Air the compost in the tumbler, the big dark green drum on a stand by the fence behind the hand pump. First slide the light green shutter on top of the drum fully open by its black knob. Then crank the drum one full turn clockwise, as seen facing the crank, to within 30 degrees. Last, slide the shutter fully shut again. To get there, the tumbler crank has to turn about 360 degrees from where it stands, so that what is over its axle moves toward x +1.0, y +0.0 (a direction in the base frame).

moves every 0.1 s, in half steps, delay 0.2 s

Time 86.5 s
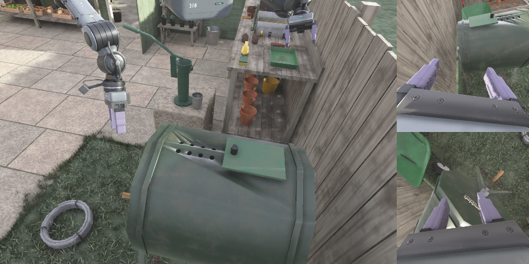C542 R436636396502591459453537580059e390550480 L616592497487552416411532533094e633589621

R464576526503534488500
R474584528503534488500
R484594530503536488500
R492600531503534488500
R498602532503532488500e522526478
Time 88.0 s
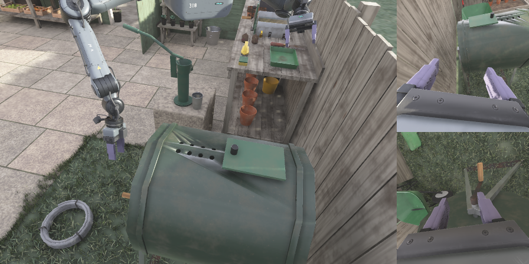C542 R424685412498593464521536591059e395564477 L616592497487552416411532533094e633588621

R500524500e501524498 L500524500e502524501
R500530500e500532500 L499532502e503532499
R499538502e500538500 L500538500e500538500
R499548502e503544499 L500546500e495544502
R500548500e505544498 L500548500e495546502
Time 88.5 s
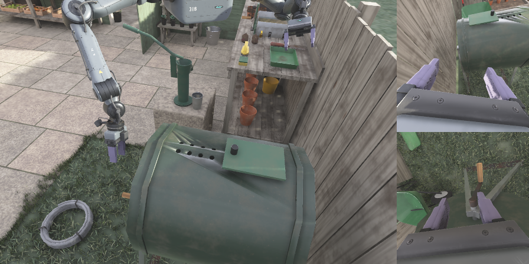C542 R425691412498593464520536591059e395571476 L616599497487552416411532534094e633596622

R500546500e503544497 L500546500e497544501
R501542498e500542500 L500542500e500542500
R500540500e500540500 L500540500e500540500
R500536500e500538500 L500538500e500538500
R500534500e499536502 L500536500e502536501
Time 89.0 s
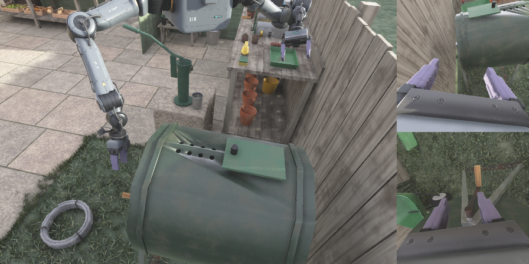C542 R424704412497593464520536591059e396583476 L616611497487552416411532533094e632608622

R500538500e500540500 L500538500e500538500
R500540500e500540500 L500538500e500538500
R500538500e500538500 L500538500e500538500
R500536500e500536500 L500536500e500538500
R502536501e500536500 L500536500e500536500
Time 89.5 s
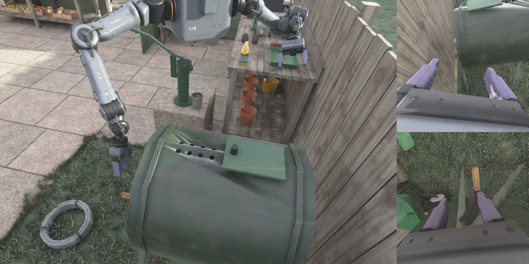C542 R424715412497593464520536591059e396594476 L616622497487552416411532533094e632618622

R500536500e500536500 L500536500e500536500
R500536500e500536500 L500536500e502536501
R500538500e500538500 L500540500e500538500
R500538500e500538500 L500538500e500538500
R500534500e499536502 L500534500e503536499
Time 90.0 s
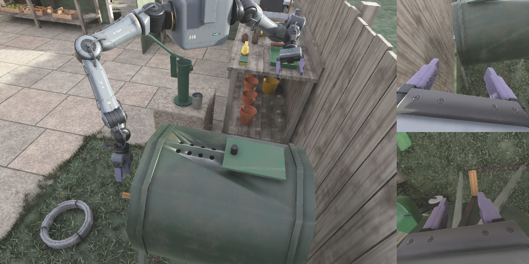C542 R424725412497593464520536591059e396604476 L616632497487552416411532533094e632629622

R500538500e500538500 L500538500e500538500
R500540500e500540500 L500540500e500538500
R499538502e500540500 L500538500e500538500
R500536500e500538500 L500536500e500538500
R500536500e500538500 L500538500e500538500
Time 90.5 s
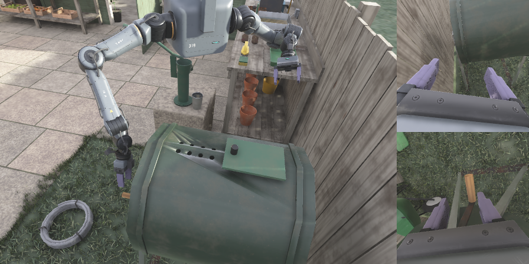C542 R424736412497593464520536591059e396614476 L616643497487552416411532533094e632639622

R500538500e500538500 L500538500e500538500
R500536500e500536500 L500534500e503536499
R500528500e497532503 L500526500e507530499
R500516500e494524504 L500518500e507522499
R500508500
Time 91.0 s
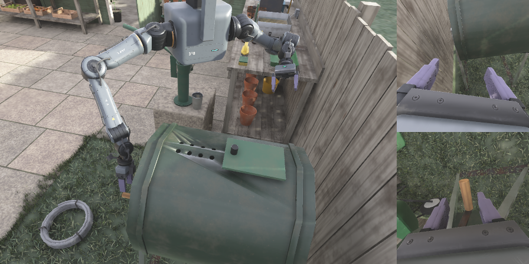C542 R424746412498593464520536591059e396624476 L616653497487552416411532533094e633649622

L500502500
R500502500
hold
hold
R497528490
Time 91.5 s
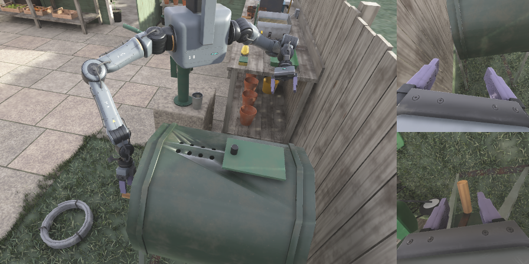C542 R424747412498593464520536591059e395626477 L616654497487552416411532534094e633650622

R497556480
R500576474
R498582473500500500460
R496570479499500502460
R498550484499502502460
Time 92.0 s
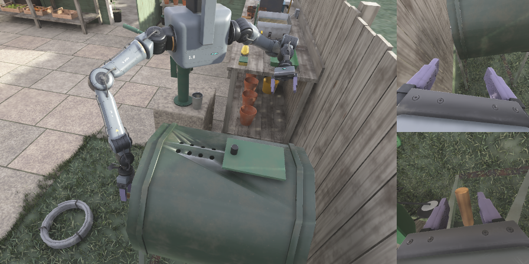C542 R424762407497593465520535591059e405636471 L616654497487552416411532533094e633650622

R497526490500502500465
R500508496
hold
R500504500500500500490
R500504500500500500490
R499504502
